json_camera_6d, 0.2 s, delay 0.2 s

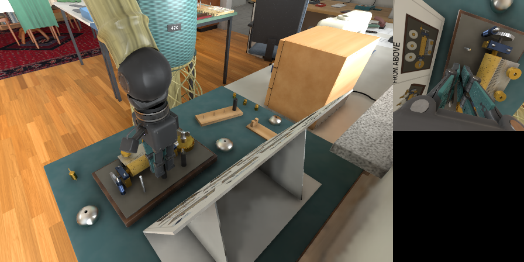R -82 80 502, 1 75 66, -67 -48 56, 8. Base. Camera 470, -1 -76 -65
{"arm": {"position": [-0.082, 0.080, 0.502], "rotation": [-0.738, 0.449, -0.504, -0.675, -0.478, 0.562], "gripper": 0.008}, "base": [0.000, 0.000, 0.000]}

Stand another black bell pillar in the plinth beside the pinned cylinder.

{"arm": {"position": [-0.082, 0.085, 0.506], "rotation": [-0.737, 0.449, -0.505, -0.675, -0.478, 0.561], "gripper": 0.000}, "base": [0.000, 0.000, 0.000]}
